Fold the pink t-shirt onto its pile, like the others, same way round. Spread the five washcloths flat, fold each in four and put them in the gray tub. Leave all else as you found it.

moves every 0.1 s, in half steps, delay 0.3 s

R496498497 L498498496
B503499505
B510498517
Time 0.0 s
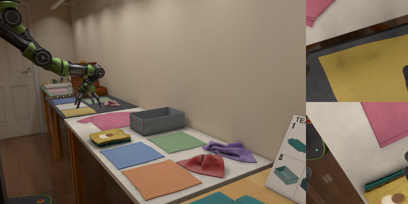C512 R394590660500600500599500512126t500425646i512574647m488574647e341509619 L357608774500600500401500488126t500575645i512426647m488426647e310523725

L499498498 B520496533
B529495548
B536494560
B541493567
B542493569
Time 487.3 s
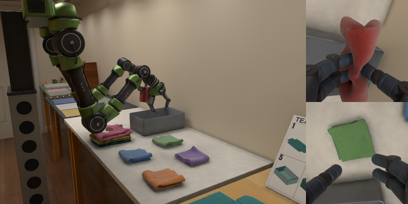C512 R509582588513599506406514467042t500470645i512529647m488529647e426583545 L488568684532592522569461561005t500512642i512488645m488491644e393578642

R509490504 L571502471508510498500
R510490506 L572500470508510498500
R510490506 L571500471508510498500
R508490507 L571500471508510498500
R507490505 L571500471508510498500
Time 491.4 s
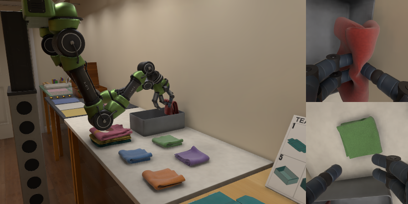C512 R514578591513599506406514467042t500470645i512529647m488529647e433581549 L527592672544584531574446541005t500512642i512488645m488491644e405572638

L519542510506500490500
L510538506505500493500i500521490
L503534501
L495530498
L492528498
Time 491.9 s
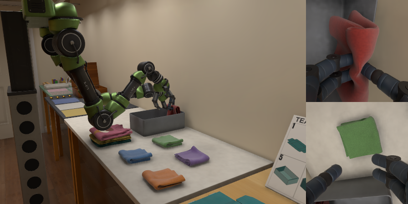C512 R514578591513599506406514467042t500470645i512529647m488529647e433581549 L532601675550579534569439539005t500512643i512489645m488492644e406572638

L488526495500502500500
L485526492498502501500
L479526491497500504500
L476524490498500505500
L479522491498500505500
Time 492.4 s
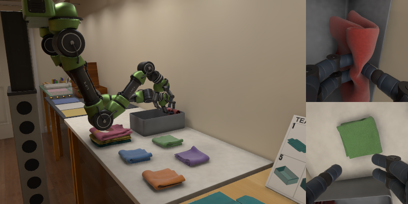C512 R514578591513599506406514467042t500470645i512529647m488529647e433581549 L531608674551579534569438539005t500512643i512489645m488492644e404573638

L479522491498500505500
L479522491496500505500
L478524489496500505500
L477522487497500506500
L475520488m500518491
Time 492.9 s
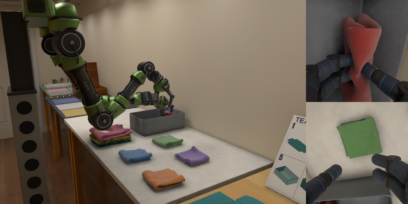C512 R514578591513599506406514467042t500470645i512529647m488529647e433581549 L527614672548581533571442540005t500512643i512489645m488492644e401574637

L473518488498500505500
L472518486498500505500
L472516486498502505500
L473516488498502505500
L473518488497500506500
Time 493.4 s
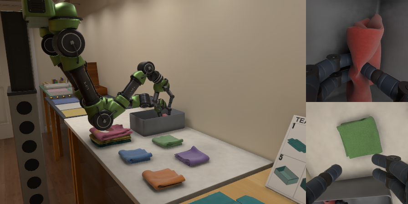C512 R514578591513599506406514467042t500470645i512529647m488529647e433581549 L522619670545584531573446541005t500512642i512489645m488492644e398576636

L475516488
L482510492
hold
hold
hold
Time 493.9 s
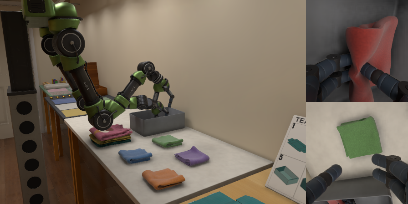C512 R514578591513599506406514467042t500470645i512529647m488529647e433581549 L517622667542586529575449542004t500512642i512489645m488492644e394578635

hold
R501500490500502500500 L497500499
R507502483501504502500 L497502499t500477487i500520491m500516492
R510502476501506502500 L496502497t500482492i500515494m500512495
R511502474501506502500 L496502497t500484493i500513495m500510496
R512502468502508499500 L496500497498500501500t500489496i500509497m500506498
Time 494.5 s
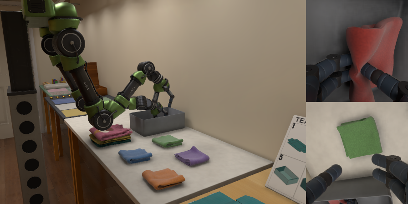C512 R514578590513599506406514468042t500470645i512529647m488529647e433581548 L516623666541586529575449543005t500512642i512489645m488492644e394578635

R517502464502512499500 Lt500499500i500500499m500497500
R517502461502514499500 L496498500499500503500t500507502i500494501m500491502
R518502458500514500500 Lt500508502i500493501m500490502
R518504458501514502500 L496498500499500503500t500511502i500492501m500489502
R518504458501514502500 Lt500508501i500494500m500493500
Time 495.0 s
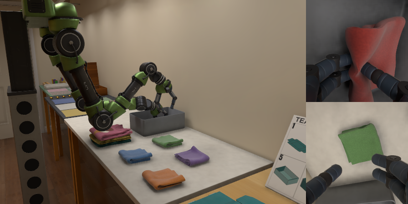C512 R517579584512599507404514474042t500470645i512529647m488529647e434581546 L516624666541587529575450543009t500513644i512486646m488488645e394578635

R518504458503514501500 L496498497i500495500
R518502458502514499500 L496498497498500501500t500503500i500496500m500497500
R518502458502514499500 Lt500502500i500497500m500497500
R520502457500514500500 L495496498499500503500
R522504456501516502500 L489496497497500504500
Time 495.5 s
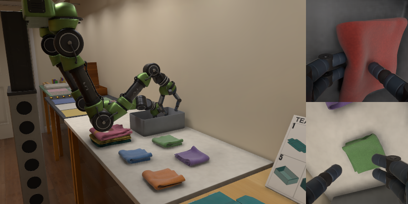C512 R522580575512599507402513484042t500470645i512529647m488529647e435581544 L515624666540587528576452543031t500525646i512477647m488477646e394578635

R523504454501520502500 L482494492497502506500t500501500i500499500m500499500
R523504451503522501500 L478494489497500506500
R522502449503524501500 L475494488498500508500
R524502448503524501500 L475494488497500506500
R524504448503524501500 L475494488495500507500m500499500
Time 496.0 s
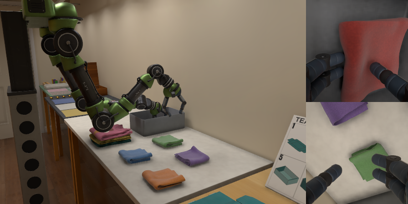C512 R527581565512599506401512497042t500470645i512529647m488529647e437581542 L513623665537589527578455544036t500527646i512474647m488474647e392579635

R524506448503522501500 L476494490495500507500
R522504449503522501500 L476494490495500507500
R524504448501522502500 L476494490498500508500
R524504448501524502500 L476490490498500508500t500501500i500499500m500499500
R525506445503528501500 L484472495496500509500
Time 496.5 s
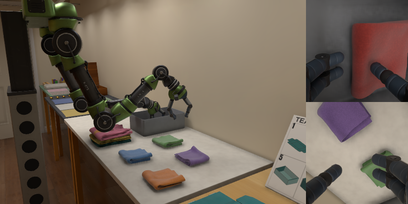C512 R532582554512599507402511514042t500470645i512529647m488529647e440580540 L509622662532592524580460545036t500527646i512474647m488473647e390580634

R526510443503534501500 L490452499493500513500t500502500i500498500m500499500
R527510442503538501500 L497434504492500515500m500499500
R529512441503538501500 L500428504491500516500t500502500i500498500m500499500
R529512441505538502500 L500424504491500516500m500499500
R527512442505538502500 L499426507492500515500
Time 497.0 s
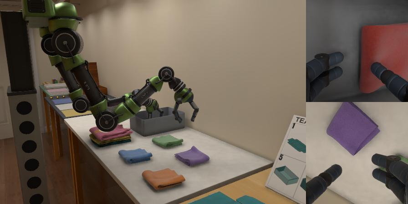C512 R538584542512599507407509534042t500470645i512529647m488529647e444578537 L505617661526594521582467546039t500529646i512472647m488472647e391579635

R522512449506534503500 L501428511491500512500
R516514459507530508500 L503430514491500509500
R511516466507528510500 L505432518490500507500
R512516471510526510500 L505432518491500505500
R512516471510526510500 L506432519491500505500
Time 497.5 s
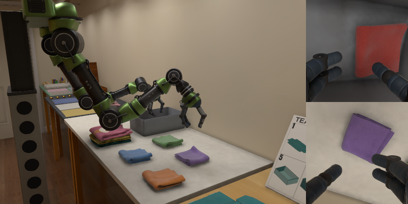C512 R545587530511599508419505559042t500470645i512529647m488529647e450576534 L506602662515598515585479548042t500530646i512471647m488471647e400575637

R512514471510526510500 L505432518491500505500
R511514469510526510500 L507432517489500506500
R510514472510524510500 L507436517491498505500
R506510481508516507500 L502454512493498504500
R501504490504508503500
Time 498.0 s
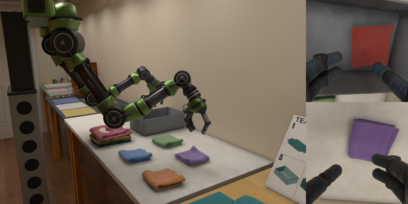C512 R548591523505599514433494574042t500470645i512529647m488529647e456572532 L507588666511599509586486549042t500530646i512471647m488471647e409570640

hold
hold
hold
hold
R498498501
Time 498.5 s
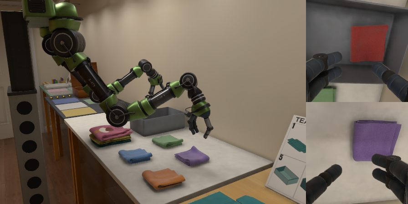C512 R549593520503598517440488579042t500470645i512529647m488529647e458571530 L508581667509599505586490550042t500530646i512471647m488471647e412567642

L498500496
R497500504500502500500 L501502472
R497504504499502503500 L503504446
R497508504499504503500 L503506426501500497500
R497508504499504503500 L503508418
R496508505499504503500 L503508414
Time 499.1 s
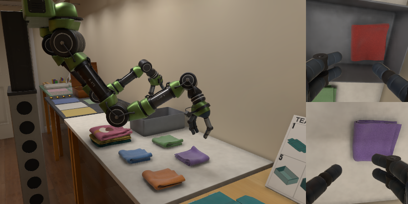C512 R549594520503598517440488579042t500470645i512529647m488529647e458571530 L508581664509599505586490550042t500530646i512471647m488471647e412567640

R496508505 L504508416
R496508505499502503500 L502508417
R496508505499504503500 L502508417501498497500
R496508505 L502508417
R496508505501504502500 L502506417
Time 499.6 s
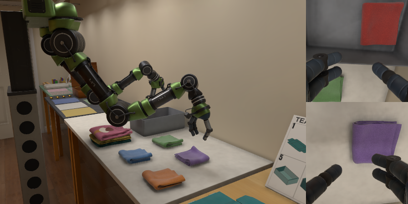C512 R549596521501599517443487581042t500470645i512529647m488529647e458571531 L510583646510599505586489550042t500530646i512471647m488471647e412568633

R497510504499504503500 L502506417
R497508504 L502506417
R497508504499502503500 L502508417499500498500
R496508505499502503500 L502508417
R496508505500504504500 L502508417501500497500
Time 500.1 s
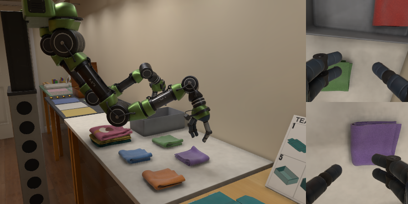C512 R549598522499599516445486582042t500470645i512529647m488529647e458571531 L511585627511599506585487551042t500530646i512471647m488471647e412568625

R497510506 L502510417
R497514506499504503500 L496522425
R497518506499504503500 L490536435
R495522507499506503500 L485548442501498497500
R495524507499506503500 L483552443
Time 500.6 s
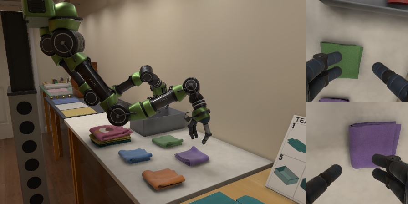C512 R548601523497599516447485584042t500470645i512529647m488529647e458571532 L512588609512599507585486551042t500530646i512471647m488471647e412566617

R495524507497506504500 L481552444
R495526507497504504500 L481552444502500499500
R496526509497504504500 L480552443
R497526506497504504500 L483552443
R497524506497506504500 L482552442
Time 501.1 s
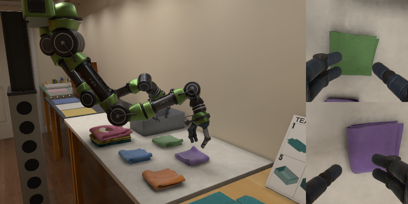C512 R548607524495599515451484586042t500470645i512529647m488529647e458571533 L509599597513599507584485551042t500530646i512471647m488471647e408568613

R497522506499506503500 L483550448501500497500
R497516506499504503500 L487534464
hold
hold
L497500499
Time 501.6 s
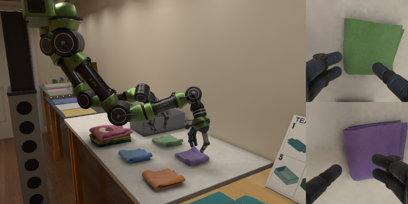C512 R548612525493599514455484588042t500470645i512529647m488529647e458571533 L506610585514599509584484551042t500530646i512471647m488471647e406568608

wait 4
R496496502
hold
R496496502
hold
hold
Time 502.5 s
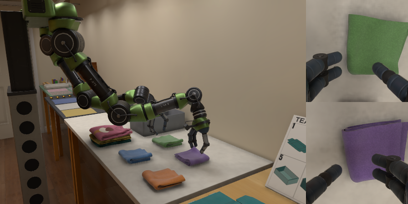C512 R548612526493599514455484588042t500470645i512529647m488529647e459571534 L506610585514599508584484551042t500530646i512471647m488471647e406568608

R498514501 L497520504
R498534501500498500500 L501544506500498500500
R499548503 L500562509
R499550503500496500500 L502562508500498500500
R497542504 L499552507500498500500
R496534502 L499540503
R496528502 L498532501
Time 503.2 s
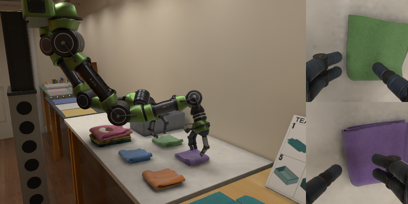C512 R548618526492599514454484587042t500470645i512529647m488529647e458571534 L507618585514599509584484552042t500530646i512471647m488471647e406569609

R496526502 L498526501
R498522501 L496522502
R498516501 L498514501
R497510499 L496512502t500499500
R497510499 L498510501
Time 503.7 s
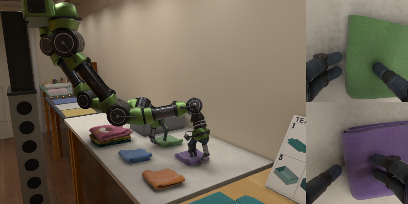C512 R548626526492599514453484587042t500470645i512529647m488529647e457571534 L507626586513599509584484553042t500530646i512471647m488471647e406568608

hold
hold
Rm500499500
hold
hold
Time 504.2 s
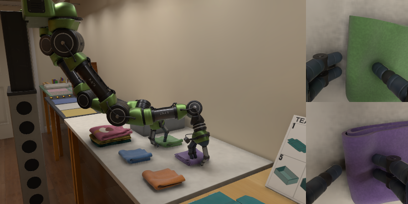C512 R548628526492599514453484587042t500470645i512529647m488529647e457571534 L507628586514599509584483552041t500530646i512471647m488471647e406568608

R496504502500500500500t500502500i500498500m500498500 L498506501500500500500t500497499i500502499m500502499
R496504505503500501500t500510497i500492498m500492498 L499506503501500497500t500490497i500507498m500507498
R494504506t500502500i500498500m500498500 L502504504503500496500t500480494i500515496m500515496
R494502506504500503500t500509498i500492499m500492499 L500504504503500496500t500478492i500517495m500517495
R494502506504500503500t500518494i500484496m500483496 L500502504503500496500t500474488i500521493m500521493
R494502506504500503500t500530486i500475492m500475492 L500502504503500496500t500477489i500519493m500519493
R494502506505500502500t500526487i500476491m500476491 L502502504504500495500t500481492i500515496m500519494
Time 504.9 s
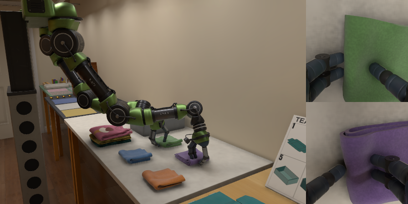C512 R548628527492598516453482587034t500475644i512526646m488526646e457571533 L508628586516598510583482552021t500518642i512480644m488480644e406568608

R496502505506500503500t500519490i500481493m500479492 L504502503503500494500
R495502503506502503500t500518492i500482494 L504502503505500493500t500481491i500516495m500518493
R495502503507502505500m500481493 L502502504505500493500t500480490i500517494m500519493
R496502505507500505500t500519491 L502502504505500493500t500479489i500517493m500519492
R496502505t500520490i500482492m500480492 L500502504503500494500i500517493m500520492
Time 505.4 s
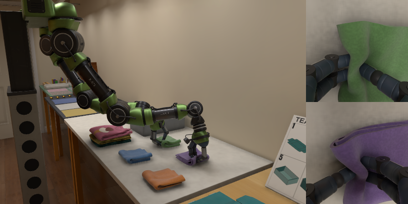C512 R547628528489597520454477586006t500491639i512513643m488514643e458571533 L508628587519597512582477552006t500510640i512488643m488486644e406568608

R496502505504500503500i500481492 Lt500478488
hold
Lt500479489
Rm500480491 Lt500478489
Rt500521489i500481491m500479491 Lt500478488i500518492m500520491
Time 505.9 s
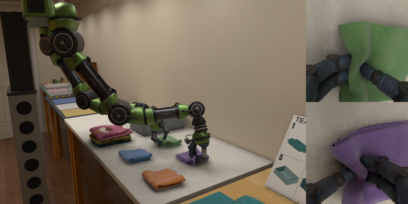C512 R547628528487596525455472585005t500491640i512512644m488513644e459570532 L509628587523596515581472551005t500511641i512489643m488487644e405569608

Lt500477488
hold
hold
Lt500477487
Lm500521491
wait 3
R496488505499500498500 L499488503
R492472507498500496500 L503472505498500501500
R491460509 L506460506496500502500
R491454509498500496500t500522488i500480491 L506454506496502502500
R491452509498500496500 L504452507i500519492
R491452509498500496500 L504450507496500502500
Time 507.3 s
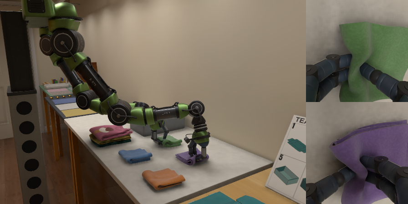C512 R546626529488596524455473585005t500491641i512512644m488513645e458571533 L510626588523596514581473552005t500510642i512489644m488487645e405569609

R494452510498500496500m500478490 L506450506
R494452510499500494500 L507450508496500502500m500521490
R493448513500494491500 L507446510
R492446515498488488500 L508440514497502504500
R492442515497484486500 L507436517
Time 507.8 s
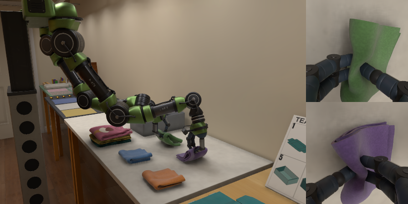C512 R545616531490597523454475585005t500491641i512512645m488513645e457572534 L511616589522597512582475552004t500510642i512489644m488487645e406568609

R491444516499484485500 L506434519497502504500
R492444515499482485500 L506436519497502504500
R493444517499482485500i500480490 L506434519498502505500
R493442517499482485500 L508434519
R491442516499482485500 L508434519498500505500i500519491
